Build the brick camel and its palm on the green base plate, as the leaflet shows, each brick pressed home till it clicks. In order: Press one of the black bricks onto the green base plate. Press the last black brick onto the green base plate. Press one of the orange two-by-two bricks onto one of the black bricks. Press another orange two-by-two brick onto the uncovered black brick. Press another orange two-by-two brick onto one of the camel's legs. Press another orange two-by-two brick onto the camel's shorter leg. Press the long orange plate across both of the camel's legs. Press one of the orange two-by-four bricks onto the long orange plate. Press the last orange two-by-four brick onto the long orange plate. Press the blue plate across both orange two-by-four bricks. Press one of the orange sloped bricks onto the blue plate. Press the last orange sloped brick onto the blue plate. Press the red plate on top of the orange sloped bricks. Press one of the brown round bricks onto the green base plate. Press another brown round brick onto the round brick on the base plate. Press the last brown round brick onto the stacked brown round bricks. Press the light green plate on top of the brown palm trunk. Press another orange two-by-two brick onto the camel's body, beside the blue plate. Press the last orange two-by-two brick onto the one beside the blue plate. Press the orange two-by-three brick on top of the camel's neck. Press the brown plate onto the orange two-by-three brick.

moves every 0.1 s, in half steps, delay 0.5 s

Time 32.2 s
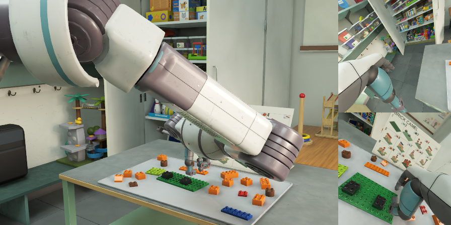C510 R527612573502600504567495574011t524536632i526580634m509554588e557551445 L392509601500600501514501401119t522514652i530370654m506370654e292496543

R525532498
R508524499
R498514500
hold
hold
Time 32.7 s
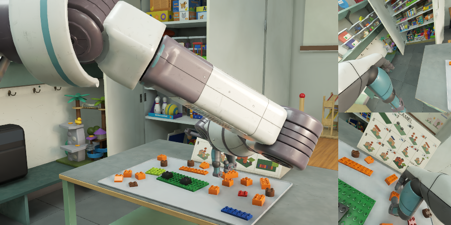C510 R552615573502600503564496577012t524535633i526581635m509554593e564544439 L392509601500600501514501401119t522514652i530370654m506370654e292497543

hold
R500502500
hold
R500504500
hold
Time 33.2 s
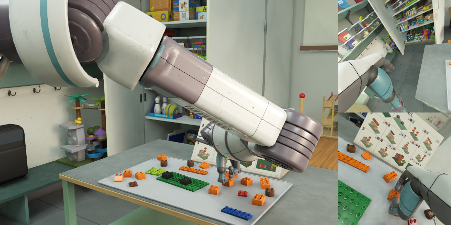C510 R554619573502600504564496577012t524535633i526581635m509554593e563545438 L392509601500600501514501401119t522514652i530370654m506370654e292496543

hold
Rt500501500i500498500
Rt500505500i500495500
hold
Ri500498500
Rt500499500
Rt501502499i501496498m500500498
Rt501503498i501494497m500499496
Rt500502499i500497498
R500502500t500503499i500497499m500500496
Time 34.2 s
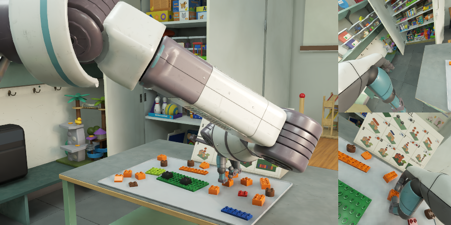C510 R554619573502600504564496577008t524538633i526579636m509554593e563545438 L392509601500600501514501401119t522514652i530370654m506370654e292497543

R498494502i500497500m500500496
R493488503t500503499m500500496
R477482507t501504499i501495499m500500496
R458480512500502498500t500506499i501494498m500500497
R428478521501504496500t500506498i501493497m500501497
R405480528501504494500t500507498i501493497m500501497e468530548
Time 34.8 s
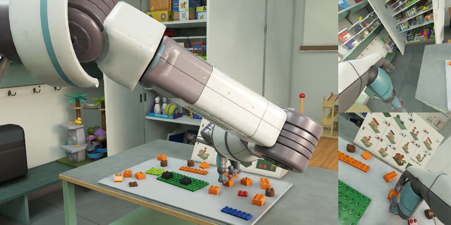C510 R554620573502600503564496577006t524538632i527576634m509554588e563545438 L392509601500600501514501401119t522514652i530370654m506370654e292497543

R390482532499504494500t501508497i502492496m500501497e461534557
R390482532499504494500m500501497e456534562
R390482532499504494500e450538563
R392482530501504494500e448536565
R390484530501504494500e441534566
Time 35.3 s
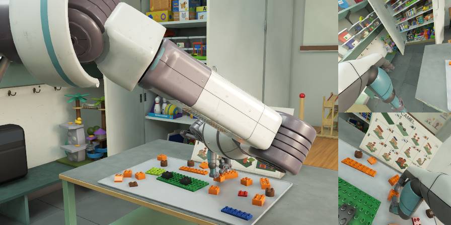C510 R543615576504600504565495576006t524538633i526576636m509555582e561547442 L392509601500600501514501401119t522514652i530370654m506370654e292496543

R394488530499504494500e439532568
R405490528499504494500e442526562
R422498522e450522549
R445504516501502496500e463516533
R466514509
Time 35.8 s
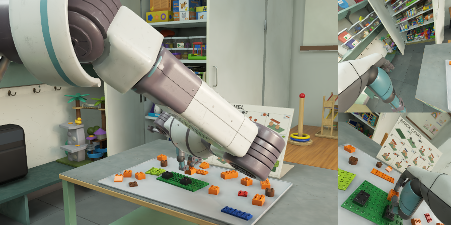C510 R513610584510599504567490573007t524538633i527576636m509556579e547558460 L392509601500600500514501401119t522514652i530370654m506370654e292497543

R484514502
R496504501
hold
hold
R500506500500502500500
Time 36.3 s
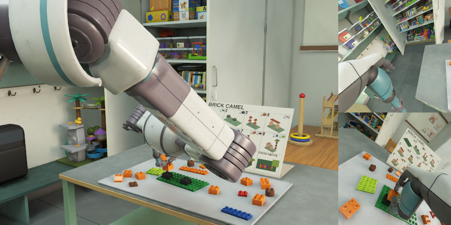C510 R496609589514599504569488572007t524538633i527576636m509556579e536562470 L392509601500600501514501401119t522514652i530370654m506370654e292496543

R502508500500502498500
R502508498
R502504498
R502502500
R504502501
R506504501499502504500
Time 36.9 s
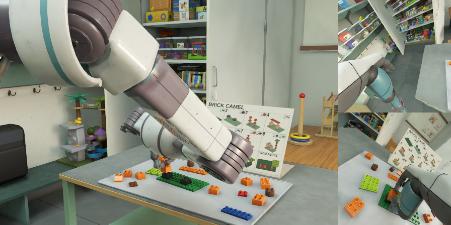C510 R494610589514599504569488571007t524538633i527576636m509556579e534564471 L392509601500600501514501401119t522514652i530370654m506370654e292496543

R508504499498502510500
R508504499498500512500
R508506501500500512500
R506510501500500510500
R504514501499500508500
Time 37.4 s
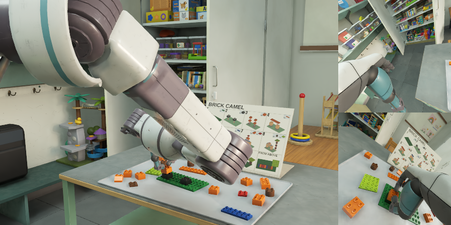C510 R495611589514599504569487571007t524538633i527576636m509556579e534564471 L392509601500600501514501401119t522514652i530370654m506370654e292496543

R502520498
R502526500
R500530500
R500536498
R500538498
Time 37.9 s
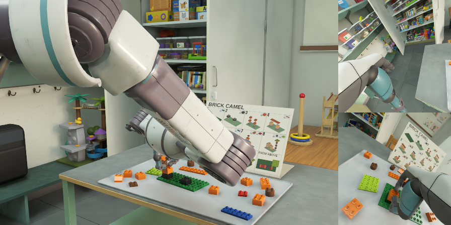C510 R496612589505600504571494571007t524538633i527576635m509556579e536564469 L392509601500600501514501401119t522514652i530370654m506370654e292496543

hold
hold
hold
R500518500t501506499i501494499e502498500
R500502500t500502500i500498500e506492503
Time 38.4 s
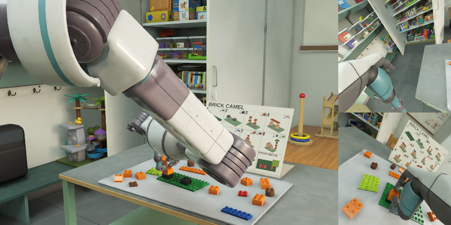C510 R496613589503600504571495571007t524538632i527576634m509556579e535565468 L392509600500600501514501401119t522514652i530370654m506370654e292496543

R500498502t500499500i500500499
R500494500i500501500
R505486497502498500500t500498500
R512478490
R530486474502494500500i499502500m500499503
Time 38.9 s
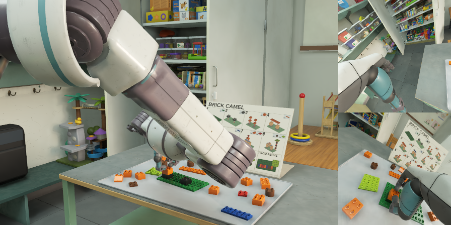C510 R496613589503600504571495571007t524539632i527577634m509556579e536564468 L392509601500600501514501401119t522514652i530370654m506370654e292497543

R546498461500490500500t500499501i499503501m500499508
R565510447500486500500m500498509e563472429
R572512440500482502500t500499501m500499509e571462420
R576512437500482502500i500501501m500500506e570456414
R577512435500482502500m500501504e566454413
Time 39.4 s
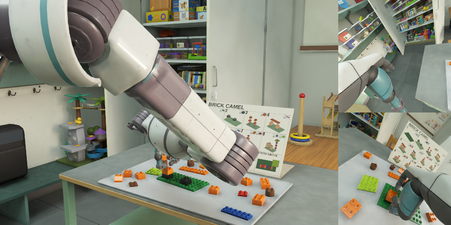C510 R497610588503600504570495571009t524537632i527578634m509556579e538563467 L392509601500600501514501401119t522514652i530370654m506370654e292496543

R576512437500482502500e562448414
R576514437498482502500m500500501e557444418
R576512437498482500500m500500501e552438421
R574514438500482500500e546436424
R563518447500484502500
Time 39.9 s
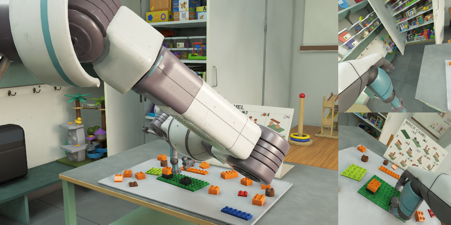C510 R514612574503600505560495580011t524536633i526581635m509554591e556553446 L392509601500600501514501401119t522514652i530370654m506370654e292496543

R546520461500488502500
R526524478
R512524490
R502514498
hold
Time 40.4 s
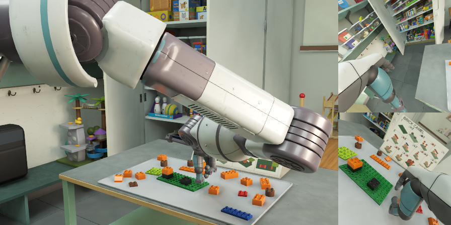C510 R532615560502600504547495588012t524536633i526581635m509554593e567541430 L392509601500600501514501401119t522514652i530370654m506370654e292497543

hold
Ri500499500
Rt500503501i500496500
Rt500504501i500495500
Ri500500499
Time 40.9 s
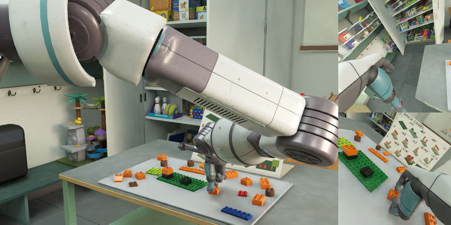C510 R538620554501600504543496590011t524536633i526581635m509554593e569537423 L392509601500600501514501401119t522514652i530370654m506370654e292496543

Rt501499500i501498499
Rt501501499i501495497m500500498
Rt501503498i501494498m500499496
Rt500502499i500497499
Rt500502499i500497499m500500496
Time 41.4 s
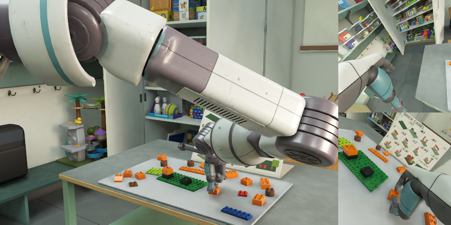C510 R538620554501600504543496590010t524537633i526580636m509554593e569537423 L392509601500600501514501401119t522514652i530370654m506370654e292496543

R500498502t500503499m500500496
R497492504m500500496
R488482510500504498500t500502500i500498500m500500496
R475474518500510498500m500500497
R455472532501516494500i500497500m500501497
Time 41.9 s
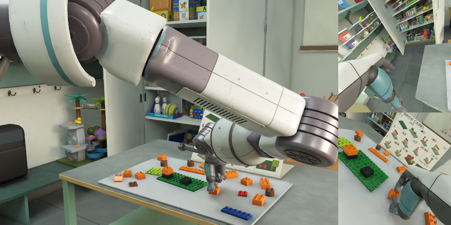C510 R538620554501600504543496590007t524538632i527577634m509554589e569537423 L392509601500600501514501401119t522514652i530370654m506370654e292496543

R439470543501522492500t500503499
R423472551502526490500i501496499e451566580
R421472555502528490500t501504499i501496498m500501498e444566591
R428478550502526490500t501505498i501495497e440560588
R439486541501522492500t501506498m500501498e442550576
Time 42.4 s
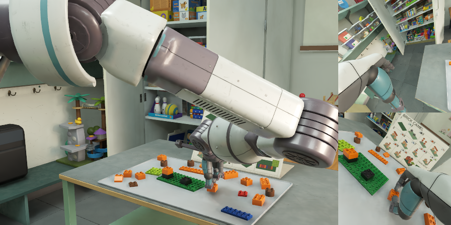C510 R536617556502600504545495589006t524538633i526576635m509554584e568538425 L392509601500600501514501401119t522514652i530370654m506370654e292496543

R455498532499516494500t501507497i501494497m500500498e453536558
R470510522499512496500e463526541
R484514512i501493497
R493508505500502498500
hold
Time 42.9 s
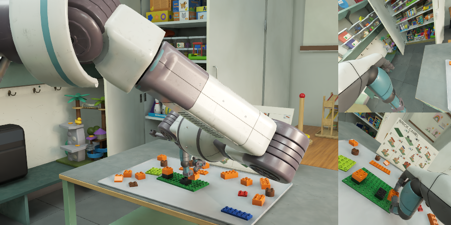C510 R519610568510599505563490577007t524538633i527576635m509556581e556553443 L392509601500600500514501401119t522514652i530370654m506370654e292497543

hold
R500500498
hold
hold
hold
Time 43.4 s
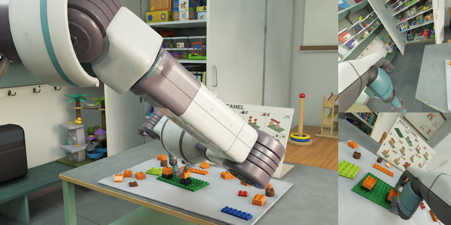C510 R512611573513599503569488571007t524538633i526576635m509556579e549559453 L392509601500600501514501401119t522514652i530370654m506370654e292496543

R500498498
hold
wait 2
R502504502500498498500
R502508502502498498500
R502508502502498498500
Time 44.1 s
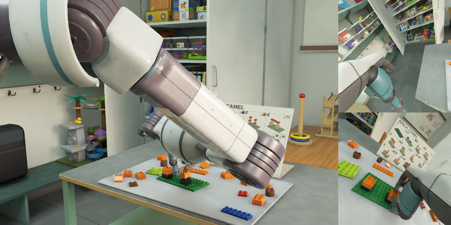C510 R512610573513599503569488571007t524538633i526576635m509556579e549559452 L392509601500600501514501401119t522514652i530370654m506370654e292496543

R502506500
R504502501
R504502499
R506502499499500504500
R508502501500500510500
R508504501500500512500
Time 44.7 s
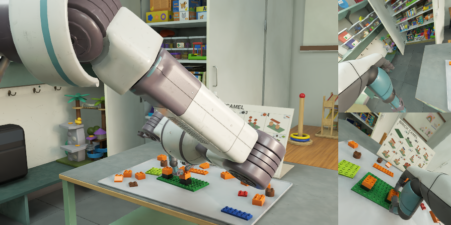C510 R512611573514599505568487572007t524538633i526576635m509556579e549559452 L392509601500600501514501401119t522514652i530370654m506370654e292496543

R506504501500500512500
R504508499498500510500
R504514499499500508500
R502520498
R500526498
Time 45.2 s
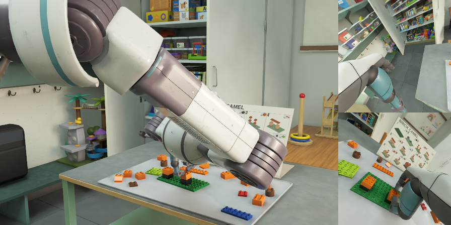C510 R513612573512599505568489572007t524538633i526576635m509556579e550559451 L392509601500600501514501401119t522514652i530370654m506370654e292496543

R500530498
R500536498
R500536498
hold
hold
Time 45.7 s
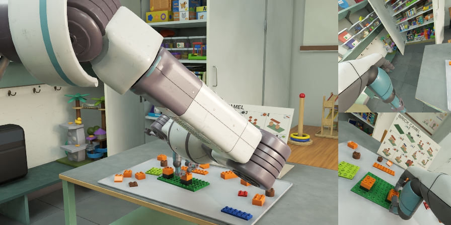C510 R514613573504600505569494572007t524538632i526576635m509556579e550559449 L392509601500600501514501401119t522514652i530370654m506370654e292496543

hold
R500516500t501505500i501494499
R500502500t500502500i500498500e506494503
R500496500t500499500i500500499
R500492500i500501499
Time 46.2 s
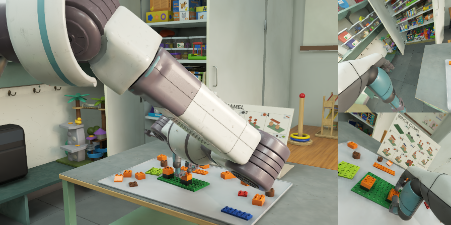C510 R514613573504600505569494572007t524538631i527577633m509556579e550559448 L392509601500600501514501401119t522514652i530370654m506370654e292497543

R494480501502500500500t500498500i500502500
R485472504502502500500
R463478515502508500500i500502501m500499504
R439490529500512500500t500499501i500502501m500498508
R413498539498516500500i499502501m500498509e434536575
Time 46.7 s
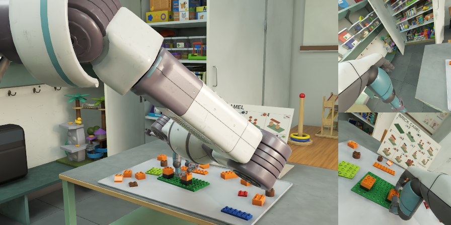C510 R514613573504600504569495572008t524538631i527577634m509556579e551558449 L392509602500600500514500401119t522514652i530370654m506370654e292497543

R400498545498518500500t500499501m500500509e420536587
R392502546498518500500t500499501m500501506e410536587
R392508546498518500500i500501501m500501504e405534583
R394520545498518500500m500500502e401530578
R401530542498518500500e403526568
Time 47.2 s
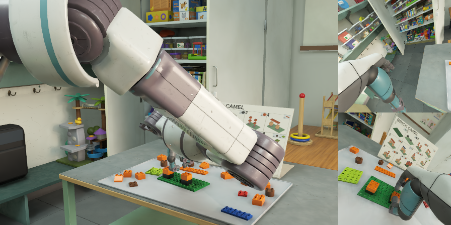C510 R507608575503600505572494569010t524536632i527579634m509554582e547561454 L392509601500600501514501401119t522514652i530370654m506370654e292496543

R420538534500514500500m500500501e416520550
R442538525500510500500
R470534514
R488528502
R500516500
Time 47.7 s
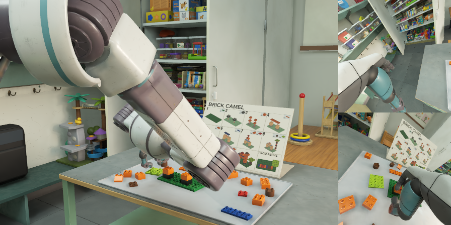C510 R479610588503600503583495555012t524536633i526581635m509554592e519571479 L392509601500600501514501401119t522514652i530370654m506370654e292497543

R500506500
R500502500
hold
hold
hold
